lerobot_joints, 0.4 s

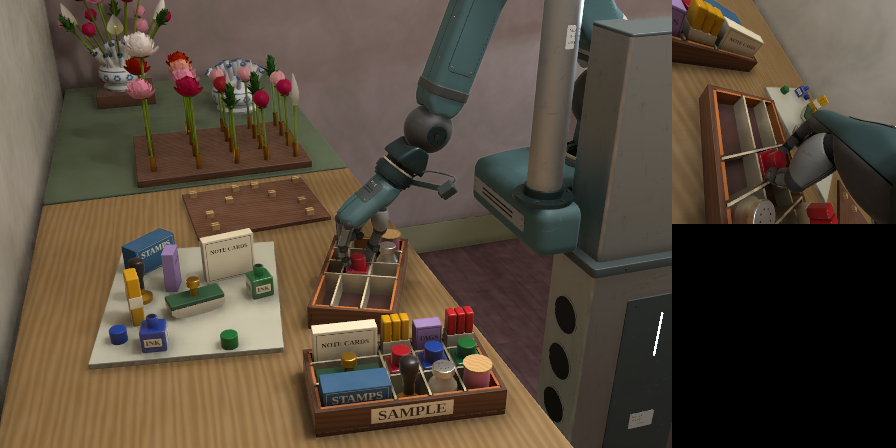R joints -91 21 138 -19 -14, 42 440 62, 14 7 -99, -22 98 3, 12, tips 16 27 124, 15 64 126, 7 45 62. Torso joints 618. Base. Camera -974 740 637, 87 -23 -44, -26 -96 -2
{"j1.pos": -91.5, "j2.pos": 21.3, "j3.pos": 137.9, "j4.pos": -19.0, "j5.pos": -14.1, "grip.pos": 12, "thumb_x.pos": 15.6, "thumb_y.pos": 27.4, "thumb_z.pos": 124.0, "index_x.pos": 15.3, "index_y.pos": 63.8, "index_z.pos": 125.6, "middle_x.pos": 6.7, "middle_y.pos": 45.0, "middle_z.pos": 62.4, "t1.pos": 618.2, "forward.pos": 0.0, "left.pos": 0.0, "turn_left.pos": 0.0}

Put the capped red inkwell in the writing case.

{"j1.pos": -91.5, "j2.pos": 21.2, "j3.pos": 137.9, "j4.pos": -18.8, "j5.pos": -14.0, "grip.pos": 18, "thumb_x.pos": 15.6, "thumb_y.pos": 23.3, "thumb_z.pos": 124.1, "index_x.pos": 15.4, "index_y.pos": 70.1, "index_z.pos": 125.6, "middle_x.pos": 6.7, "middle_y.pos": 44.6, "middle_z.pos": 63.9, "t1.pos": 618.2, "forward.pos": 0.1, "left.pos": 0.0, "turn_left.pos": 0.0}
